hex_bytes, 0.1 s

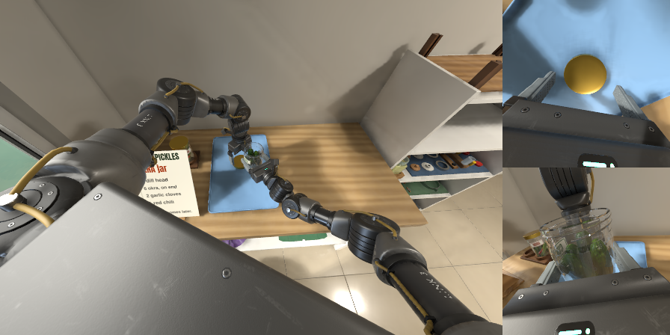R 4 579 488, -53 5 85, 85 0 53, 81. L -54 664 564, -1 100 1, 69 0 73, 108. Base. Head 26 53. Camera 721, 0 80 59, 100 0 0

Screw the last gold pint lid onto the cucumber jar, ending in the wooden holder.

8008008008008008005E28027EE84B7F67F58B803D800800800800800
